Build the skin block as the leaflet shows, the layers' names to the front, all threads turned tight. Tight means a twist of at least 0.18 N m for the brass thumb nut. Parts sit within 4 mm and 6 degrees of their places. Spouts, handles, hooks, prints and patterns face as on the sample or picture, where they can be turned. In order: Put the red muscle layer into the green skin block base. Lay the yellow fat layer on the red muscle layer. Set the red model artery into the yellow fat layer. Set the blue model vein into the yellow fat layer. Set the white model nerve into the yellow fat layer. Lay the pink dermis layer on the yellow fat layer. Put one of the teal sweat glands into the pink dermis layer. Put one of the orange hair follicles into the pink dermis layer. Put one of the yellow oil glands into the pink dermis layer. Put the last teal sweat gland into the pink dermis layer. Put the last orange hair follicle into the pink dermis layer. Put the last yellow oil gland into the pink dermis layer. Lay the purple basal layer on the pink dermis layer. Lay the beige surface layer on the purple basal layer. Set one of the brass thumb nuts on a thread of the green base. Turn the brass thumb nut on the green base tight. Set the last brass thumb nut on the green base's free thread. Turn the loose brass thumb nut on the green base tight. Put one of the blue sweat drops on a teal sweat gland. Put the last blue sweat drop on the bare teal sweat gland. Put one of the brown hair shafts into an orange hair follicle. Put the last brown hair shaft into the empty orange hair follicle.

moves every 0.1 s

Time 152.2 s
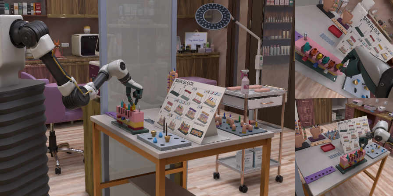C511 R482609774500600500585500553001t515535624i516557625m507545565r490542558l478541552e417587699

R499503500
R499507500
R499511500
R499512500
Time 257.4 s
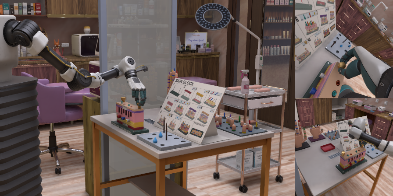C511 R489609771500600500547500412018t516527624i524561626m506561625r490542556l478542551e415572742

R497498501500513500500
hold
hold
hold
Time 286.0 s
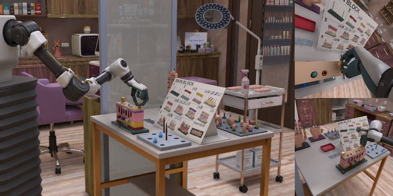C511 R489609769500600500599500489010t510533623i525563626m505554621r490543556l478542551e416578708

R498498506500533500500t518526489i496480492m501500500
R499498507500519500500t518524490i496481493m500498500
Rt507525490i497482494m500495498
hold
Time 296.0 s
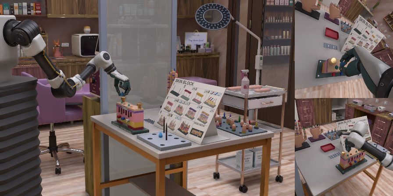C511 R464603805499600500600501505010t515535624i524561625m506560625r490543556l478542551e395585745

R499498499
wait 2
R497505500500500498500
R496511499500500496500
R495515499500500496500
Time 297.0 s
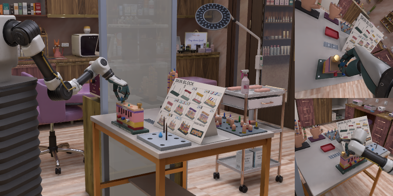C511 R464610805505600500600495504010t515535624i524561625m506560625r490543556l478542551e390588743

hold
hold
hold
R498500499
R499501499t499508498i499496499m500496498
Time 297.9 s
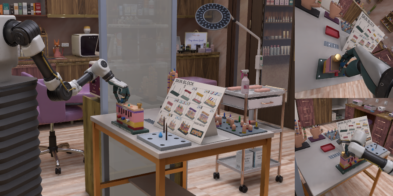C511 R464612805505600500600495504015t515532624i524563625m506562625r490543556l478542551e390588742

Rt500492500i500507500m500507500r500498504l500498504
Rt500494500i500503500r500499504l500499503
Rt500497500m501503500r500498507l501498505
R499492500l501499502
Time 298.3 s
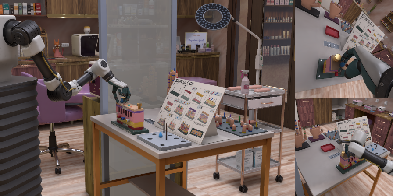C511 R464612805505600500600495504027t515526624i524568625m506568625r490541560l478540554e390588742

R499482500r500500504l500500502
R500470499t500498500i500502501m500501500r500500502l500500502
R500463498r500500502
R507466494500498500500
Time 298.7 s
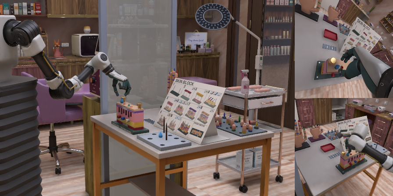C511 R464601805505600500600495505030t515524624i524569626m506569625r490541565l478540557e392586744

R517476489500496500500r500500502l500500502
R529489481500495501500
R539502475500493501500l501500501
R546510470500492501500
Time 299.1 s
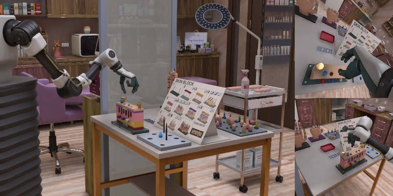C511 R477598797504600500599496513030t515524624i524569626m506569625r490541566l478540559e403583737

R548513468500491500500l501499501
R546512467500491500500
R544513464500491500500
R540513460500491500500
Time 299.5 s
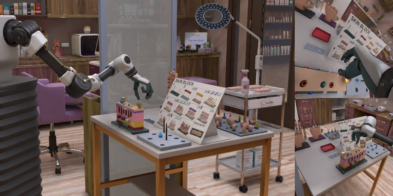C511 R496605783503600500597497525030t515524624i524569626m506569625r490541567l479539560e417577720

R536513456500491500500
R530513453500491501500
R526514449500491501500
R521514447500491500500
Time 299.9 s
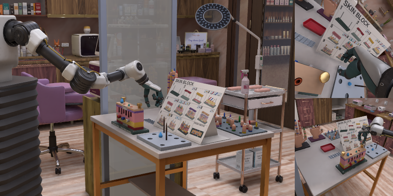C511 R508611764502600500593499537030t515524624i524569626m506569625r490541567l479539560e425568701

R516514444500491500500
R512512444500491500500
R510512443500491501500
R509517448500492501500
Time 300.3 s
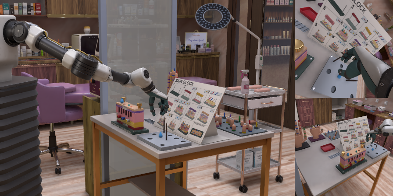C511 R513617741501600500587499549030t515524624i524569626m506569625r490541567l479539560e430550681

R508525456500494501500
R505531468500496500500
R502531483
R499523495500499500500
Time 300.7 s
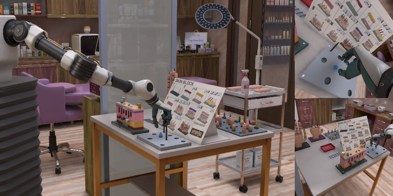C511 R516629730500600501585499553030t515524624i524569626m506569625r490541567l479539560e429551679

hold
hold
R498498500
hold
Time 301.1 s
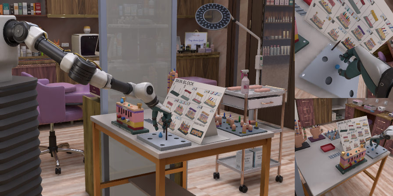C511 R516631730500600500584500554030t515524624i524569626m506569625r490541567l479539560e428555681

R498498500
R498499501
R498509501
R497519501t500505500i500494500m500495500
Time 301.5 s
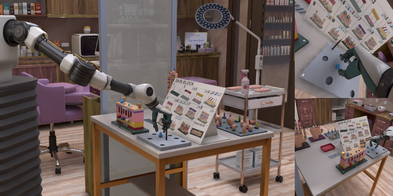C511 R516634730500600500584500554030t515524624i524569626m506569625r490541567l479539560e427556682

R497522501
R497518501t500505500i500493499m500495500
R498509501t500504500i500493499m500495500
Rt500504500i500494500m500495500
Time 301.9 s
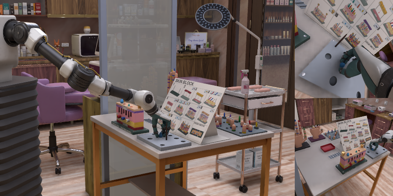C511 R515640731500600500584500554016t515530624i524560625m506562625r490541567l479539560e425563688

Rt500504500m500495500
Rt500504500i500495500m500495500
Rt500501500i500499500m500499500
Rt500506499i499497499m500498499r500500499l500500499
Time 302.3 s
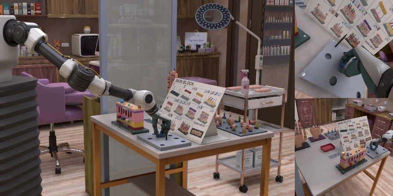C511 R515640731500600500584500554013t515531625i524557626m506560626r490541567l479539560e425563688

Rt501511496i499496498m500496497r500500497l500500497
R498493500t501513496i499495498m500495497l501500497
R499482500r500500497
R499467502i499494498m499493498r500500497l501501497
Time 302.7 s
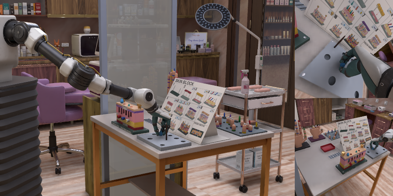C511 R516636730500600500584500554010t515533624i524557625m507560625r490540563l479539557e426561686

R498456506
R495452517r500500497l500500498
R494455531t501512497r500500497l500500498
R492464544
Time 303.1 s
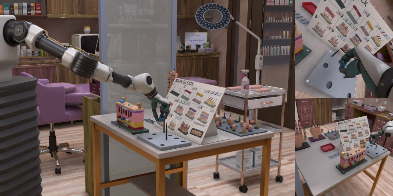C511 R514619739501600500584499554010t515533624i524556625m506559626r490540560l479540554e430548679

R492473552r500501497l500501498
R490479555
R486481555500499500500
R479481552r500501498l500501499
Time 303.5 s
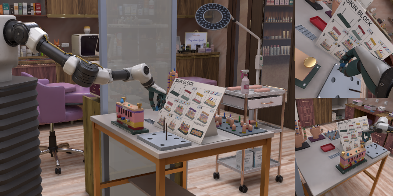C511 R510611760500600500584500554010t515533624i524556625m506559626r490541557l479540552e429558691

R472481548
R464481542
R457481536r499502499
R453482529
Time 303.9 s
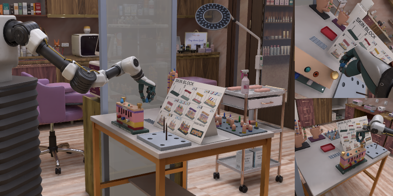C511 R496604777501600500584499554010t515533624i524556625m506559626r490543556l478541551e426567700

R450482525
R451484521
R455487519
R466496515
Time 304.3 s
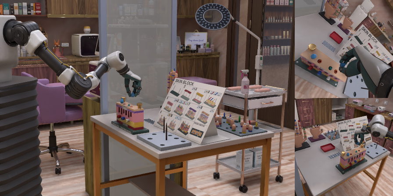C511 R478599785501600500584499554010t515533624i524556625m506559626r490543556l478541551e420574704

R479507510
R490511504
R496507501
hold
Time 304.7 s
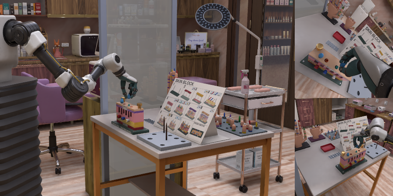C511 R474602787501600500584499554010t515533624i524556625m506559626r490543556l478541551e415579707

hold
hold
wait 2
R499498501
hold
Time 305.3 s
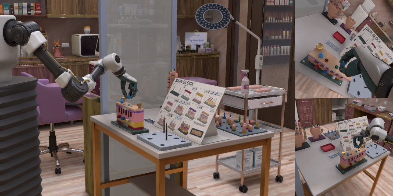C511 R474602787500600500584499554010t515533624i524556625m506559626r490543556l478541551e415579707

R499499501
hold
Rt500511496m500493496
hold
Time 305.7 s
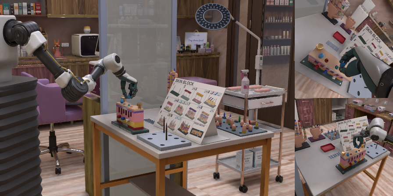C511 R474602787500600500584500554010t515533624i524556625m506559625r490543556l478541551e415579707

R498499500
R498505500
R499512500
R499515499
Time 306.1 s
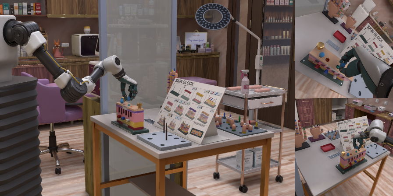C511 R474606787500600500584500554010t515533624i524556625m506559625r490543556l478541551e414580707

R499512499
R499509499
R499507500
R499504501
